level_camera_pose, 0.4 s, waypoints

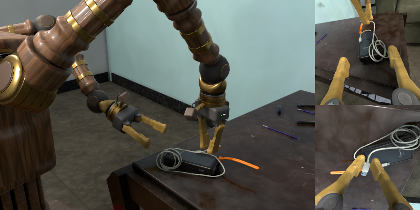R 124 433 783, -3 100 -2, -50 0 87, 14. L -22 447 883, 83 35 -45, -48 0 -88, 88. Camera 518, -1 37 93, 100 3 0
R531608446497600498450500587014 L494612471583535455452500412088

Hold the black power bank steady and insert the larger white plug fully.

R539608441499600497408500539000
